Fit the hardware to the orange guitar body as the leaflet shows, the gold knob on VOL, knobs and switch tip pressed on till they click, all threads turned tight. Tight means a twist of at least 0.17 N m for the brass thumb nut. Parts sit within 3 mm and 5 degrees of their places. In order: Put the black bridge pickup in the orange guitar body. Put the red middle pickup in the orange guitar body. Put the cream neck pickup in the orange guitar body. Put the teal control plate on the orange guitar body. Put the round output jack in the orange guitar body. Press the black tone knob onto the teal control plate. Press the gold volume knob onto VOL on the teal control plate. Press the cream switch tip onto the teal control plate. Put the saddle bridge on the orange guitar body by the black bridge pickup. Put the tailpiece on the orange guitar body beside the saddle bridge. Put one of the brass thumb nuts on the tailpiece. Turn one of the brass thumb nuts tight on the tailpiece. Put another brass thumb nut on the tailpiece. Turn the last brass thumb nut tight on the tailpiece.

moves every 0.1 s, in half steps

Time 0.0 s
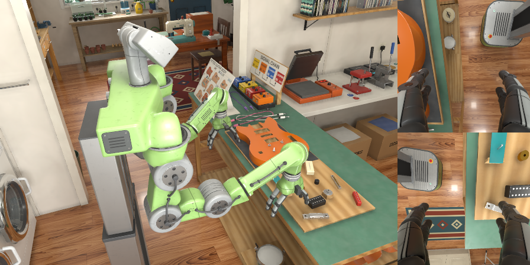C532 R576713462503600507594495535126t518426647i518574647m482574647r482426647e504674432 L523713573508600495403506476126t518574647i518426647m482426647r482574647e465679527

R499498498 L499498498
R497494499 L497492499
R497480499e500482500 L497480499e500482500
R497464499e501466502 L497464499e500466500
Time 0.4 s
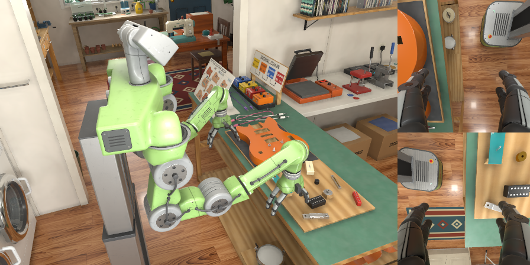C532 R576710462503600507594495535126t518426647i518574647m482574647r482426647e504672432 L523710574508600495403506476126t518574647i518426647m482426647r482574647e465677528

R499452498e503456501 L499452498e501456502
R498454497e503456501 L498454497e501456502
R498464497e500462500 L497464499e500464500
R497482499e500478500 L497482499e500480500
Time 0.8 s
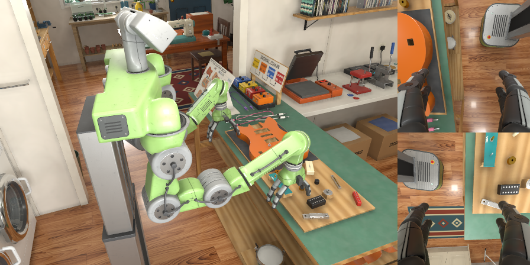C532 R576702461503600507594495535126t518426647i518574647m482574647r482426647e505663432 L522702574508600495403506476126t518574647i518426647m482426647r482574647e465668528

L499494498
hold
hold
hold
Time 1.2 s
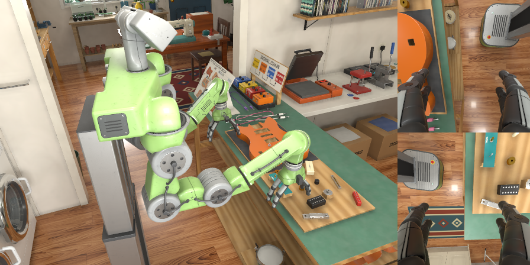C532 R576702462503600507594495535126t518426647i518574647m482574647r482426647e504662432 L523702573508600495403506476126t518574647i518426647m482426647r482574647e465667527

R509496504501496497500t500501500i500499500m500499500r500501500 L511496514502500499500
R521496511500490496500t500507500i500494500m500494500r500506500 L526496536502502496500
R532496518499484494500t500512500i500488500m500488500r500512500 L532496562506502494500
R540494525498478492500t500511500i500489500m500489500r500511500 L527492584509502492500
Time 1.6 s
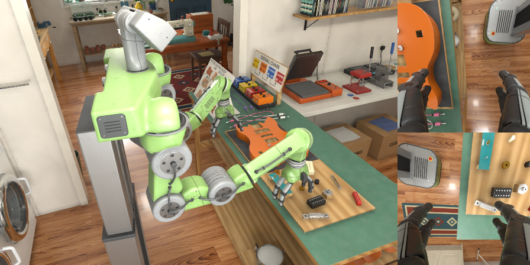C532 R581701465506600507590492543112t518436647i518564647m482564647r482436647e508662434 L528701583510599498403509477126t518574647i518426647m482426647r482574647e470667533

R546492531497472490500t500508499i500490499m500490499r500510499 L507482601512504488500
R547490535496468489500t500506500i500489500m500489500r500511500 L486474609515506486500
R544488534495464487500t500505500i500489500m500489500r500511500 L474470609515506486500
R544488534494462485500t500506500i500488500m500488500r500512500 L472466610515504486500
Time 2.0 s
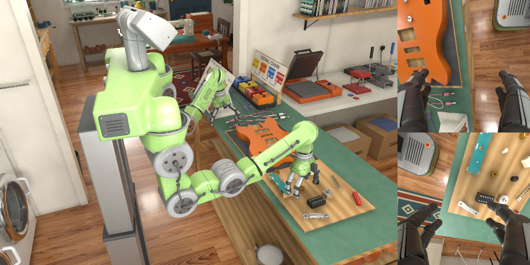C532 R592699473512599505575488565091t518444647i518551647m482551647r482449647e516659439 L526696607519598506404520483126t518574647i518426647m482426647r482574647e474667544

R545490536494462485500t500507500i500489500m500489500r500511500 L471462608515504486500e501484556
R543492537495462487500t500508500i500488500m500488500r500512500 L467460606516504488500
R541492538495462487500t500508500i500489500m500489500r500511500 L459458603516504488500
R541492538492462486500t500509500i500495500m500495500r500505500 L453456600514504489500
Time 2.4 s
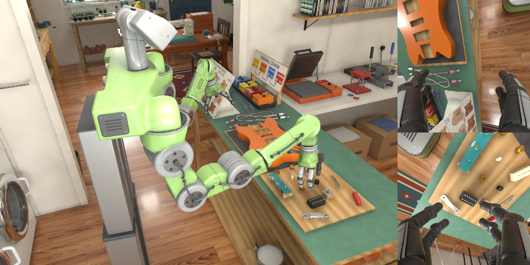C532 R602698482519598504553486584067t518454647i518537647m482537647r482463647e522655445 L519688631528595515405530488126t518574647i518426647m482426647r482574647e473663557

R540494539491462485500t500509500i500496500m500496500r500504500 L447454594514504489500
R538496540491464485500t500509500 L443452592514504489500
R538498540490464487500t500503500i500492499m500492499r500508499 L438450588516504488500
R539498542488464488500t500511498i500480496m500480496r500520496 L435448586517502490500
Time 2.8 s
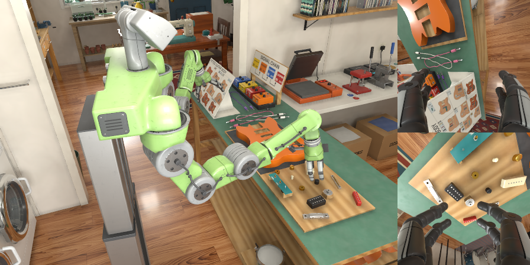C532 R612697491527596502526490596052t518463647i518531646m482531646r482469646e527652451 L507678652536591523408538495126t518574647i518426647m482426647r482574647e468658570

R538498540488464488500t500502500i500498500m500498500r500502500 L431448583515502491500
R538498540488468488500t500501500i500507501m500507501r500493501 L431448580514504492500
R533498536491474489500 L435452574511504491500
R528498532493478492500 L440458564512502493500
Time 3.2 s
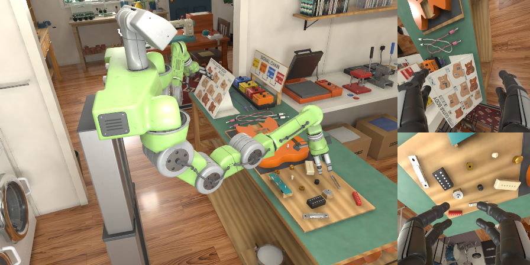C532 R619697499533594501506497600050t518467646i518532647m482532647r482468647e533646458 L495669667541587528410543500126t518574647i518426647m482426647r482574647e461650581

R522500522496484493500i500502500m500502500r500498500 L454466548510500494500
R515498514497490495500 L468476533507500496500
R508500505 L483486515
hold
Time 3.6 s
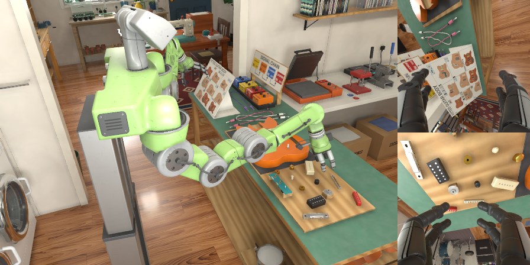C532 R623697503536593501498500600052t518466646i518534647m482534647r482466647e536643461 L488664676544584532411546502126t518574647i518426647m482426647r482574647e457645586

L498498497
hold
hold
hold
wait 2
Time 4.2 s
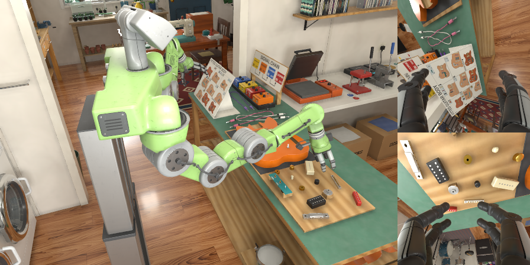C532 R623697503536593501498500600052t518466646i518534647m482534647r482466647e536643461 L488664676544584532411546502126t518574647i518426647m482426647r482574647e457645586

R494496494e497494499 L497496495e501500502
L498496492
hold
hold
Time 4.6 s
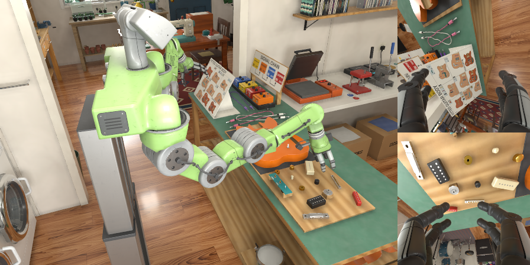C532 R623697503536593501498500600052t518466646i518534647m482534647r482466647e535643460 L488664675544584532411546502126t518574647i518426647m482426647r482574647e457645586

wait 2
R497498495
R498498492 B500500501
R497498488 B501500503
R496498486 B501501504
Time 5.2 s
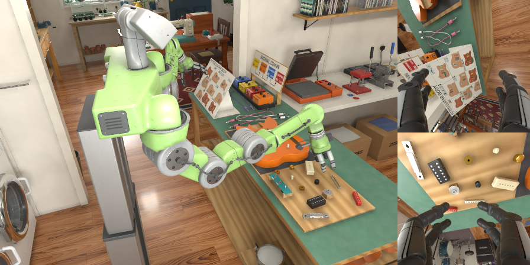C532 R623697503536593501497500600052t518466646i518534647m482534647r482466647e535643460 L487664676544584532411546502126t518574647i518426647m482426647r482574647e457645586

R498498485500502500500 B501501504
R499498482 L497498499 B502501505
R497498479500502500500 B502501507
R499498475502504499500 B502501508
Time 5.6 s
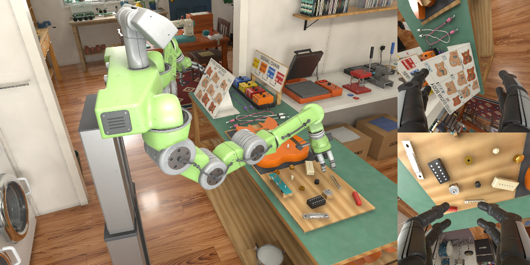C532 R623697503536593501497500600052t518466646i518534647m482534647r482466647e535644460 L484664677543584533411545500126t518574647i518426647m482426647r482574647e455645587

R497500472500504500500 B502501508
R496498470500504500500 B503501509
R497498467500504500500 B503502510
R497498464500504500500 B503502511
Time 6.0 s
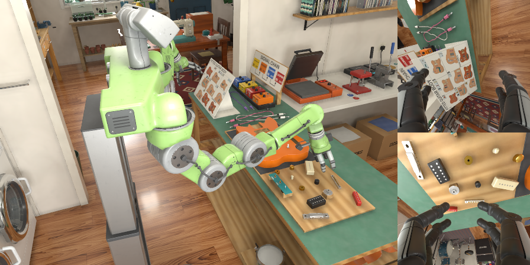C532 R623697503536593501497500600052t518466646i518534647m482534647r482466647e535647460 L479663679542584534411546498126t518574647i518426647m482426647r482574647e453645588

R499498463500506500500 B504502512
R498498462500506500500 B504502513
R498500457500506500500 B504502514
R497500453500506500500 B504502515
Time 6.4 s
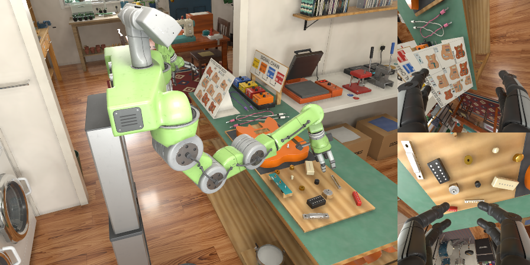C532 R623697503536593501497499600052t518466646i518534647m482534647r482466647e535650461 L472664681541584536411546495126t518574647i518426647m482426647r482574647e450645589

R497498453500506500500 B505502516
R495500449498506501500 B505503516
R497500448498508501500 B505503517
R497500448500508500500 B505503518
